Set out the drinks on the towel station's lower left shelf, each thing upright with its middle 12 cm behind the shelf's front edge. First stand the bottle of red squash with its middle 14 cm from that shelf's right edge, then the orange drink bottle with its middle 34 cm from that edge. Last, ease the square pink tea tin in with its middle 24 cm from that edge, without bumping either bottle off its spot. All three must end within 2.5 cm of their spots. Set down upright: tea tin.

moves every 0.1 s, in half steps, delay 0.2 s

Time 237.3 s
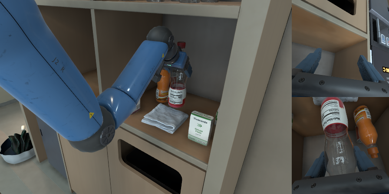C527 R531568433540565565415500553067e473562334 L386581472523567571405500531094e363571357

R403496454502492499500
R401496457500494500500
R399496462500494500500
R396498467500492500500
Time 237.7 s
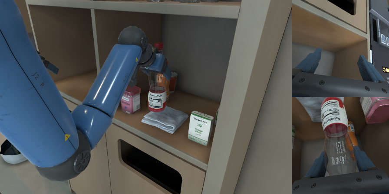C527 R508567422536565567412500548067e460569318 L386581472523567571405500531094e363571357

R395498471500492500500
R394498480502492499500
R392500487502492499500
R392500495500492500500
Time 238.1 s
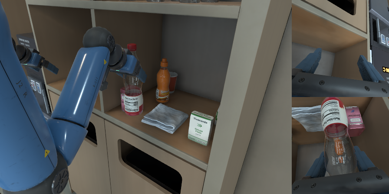C527 R488566416534565568410500544067e455571310 L386581472523567571405500531094e363571357

R393500505500492500500
R393500518501490502500
R395500528501490502500
R402500542500492500500
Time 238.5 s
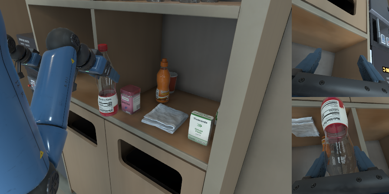C527 R461567416529565571407500537067e451571307 L386581472523567571405500531094e363571357

R408502555500494500500
R421502570500494500500
R438502584500494500500
R459502594
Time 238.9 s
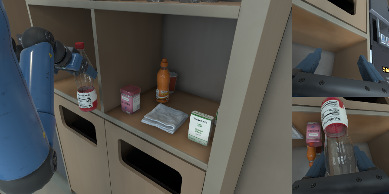C527 R441568428526565572406500533067e446569319 L386581472523567571405500531094e363571357

R480504600
R500506604
R515506604
R524506601500502500500
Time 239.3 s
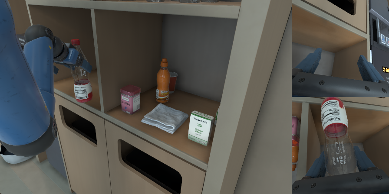C527 R436569450525565572405500532067e441562337 L386581472523567571405500531094e363571357

R530508600500504500500
R532514593
R534520584501502502500
R527524561
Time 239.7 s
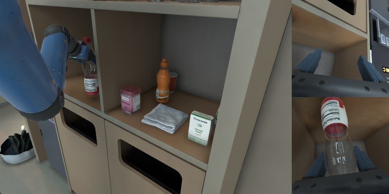C527 R441572472526565572406500533067e441552354 L386581472523567571405500531094e363571357

R520522538500502500500
R512514517
hold
hold
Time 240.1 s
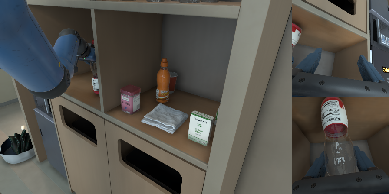C527 R445577482526565572406500535067e442547361 L386581472523567571405500531094e363571357

hold
hold
R502498499
hold
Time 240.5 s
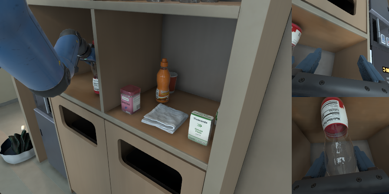C527 R445577482526565572406500535067e442546361 L386581472523567571405500531094e363571357

R502496499
hold
hold
hold
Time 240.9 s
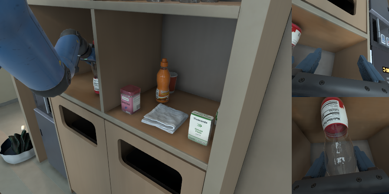C527 R446577482527565571406500535067e442546361 L386581472523567571405500531094e363571357

R499506498
R499514498
R499514498
R500508500
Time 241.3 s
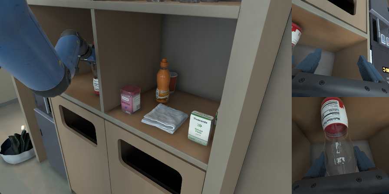C527 R446579482527565571406500535067e442546361 L386581472523567571405500531094e363571357

hold
hold
R499498498
hold
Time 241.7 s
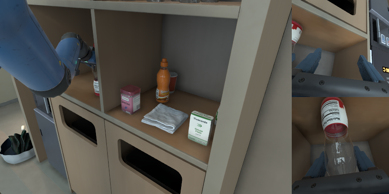C527 R446580482526565572406500535067e442546361 L386581472523567571405500531094e363571357

hold
hold
R498498499
R497498497
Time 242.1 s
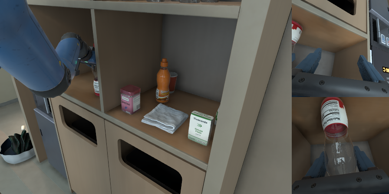C527 R446580482527565572406500535067e442546361 L386581472523567571405500531094e363571357

hold
hold
hold
R500500500500500500527
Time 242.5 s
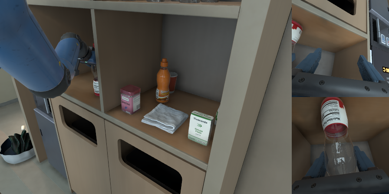C527 R445580482527565572406500535067e442546361 L386581472523567571405500531094e363571357

hold
hold
hold
hold
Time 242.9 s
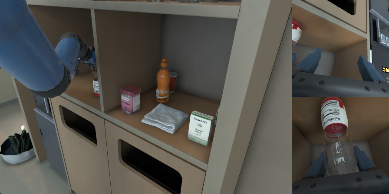C527 R445580482527565572406500535075e442546361 L386581472523567571405500531094e363571357

hold
hold
hold
R491498476
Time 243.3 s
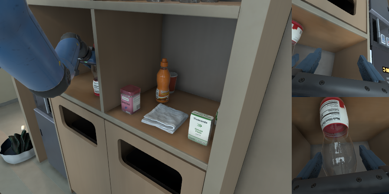C527 R445580482527565572406500535094e442546361 L386581472523567571405500531094e363571357

R482496449
R473498425
R466500408499500502500
R463508398495500504500
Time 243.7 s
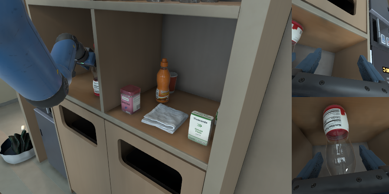C527 R443580475526565572406500535094e442550356 L386581472523567571405500531094e363571357

R464516396494500506500 L503498497
R472524395494500506500 L518498484
R485526396494502506500 L536498468500502500500
R509528397494504506500 L558496451499504498500
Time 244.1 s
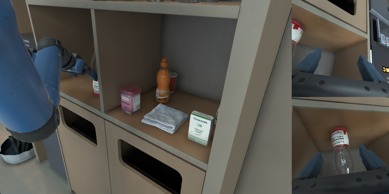C527 R434583449523568569406497534094e442563335 L387581471523567571405500531094e362571356

R532528398495504504500 L573494438499506498500
R553526405498506501500 L582492433
R565524411500508500500 L584492431499506498500
R571524418502508499500 L584494431498506499500
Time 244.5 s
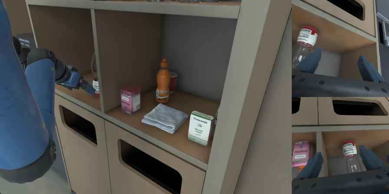C527 R440589427524571566407496538094e448570315 L402580458525567570406501534094e359571349

R574524421501508498500 L582496433498506499500
R577524424501508498500 L585494435499506498500
R580524426501510498500 L585494435498506499500
R580522426501510496500 L587494434498506499500
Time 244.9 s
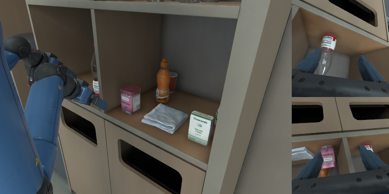C527 R456594410528570565410496543094e453571295 L421579443529567568407502537094e353570350

R580522428501508496500 L587496436498506499500
R582524427501508498500 L590494439499506498500
R582524427501510498500 L591494441498506499500
R580522428501510496500 L593494447498506499500
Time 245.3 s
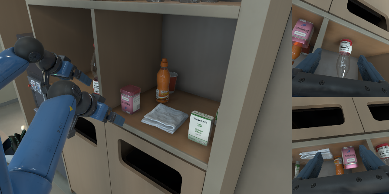C527 R474599393533569564412497548094e451568277 L440577429532568566409503541094e357571357

R580520428501510496500 L597494456498506499500
R579522430501510498500 L603494473498508499500
R575520436501508498500 L605494489500512500500
R560516448499506496500 L605494510501514502500
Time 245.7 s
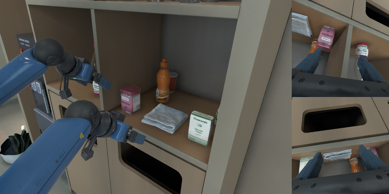C527 R492604377539568562416499554094e439564267 L461576420535568564411504545094e372571362

R541512464499504496500 L601494530501514502500
R522506483 L596494548501516502500
R506502494500502500500 L589494559501516502500
L580496565502514501500
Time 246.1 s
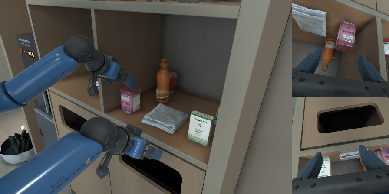C527 R502607369542567561418500557094e430563269 L484575425540568561416502554094e390567368

L571498568502512501500
R500498500 L554502561500510500500
L537504547500506500500
L519504528
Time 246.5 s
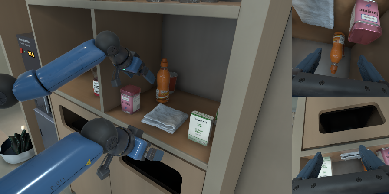C527 R502607369542567561418500557094e430563268 L500575438545569557421500561094e404560376

hold
hold
hold
L510506514
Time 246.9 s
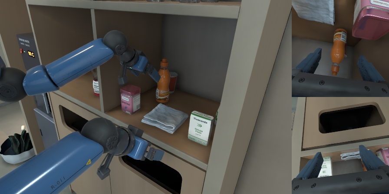C527 R502606369542567561418500557094e430563269 L503575442545569557422500562094e406559378

L526516530
L538522543
L545526551
L547526557
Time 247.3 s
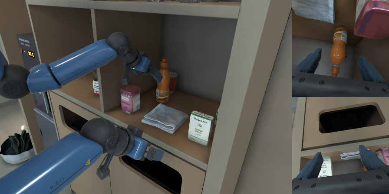C527 R502606369542567561418500557094e430563269 L507578447545568557422500562094e410555381

L547524559
L543520554
L535516546
L527512534
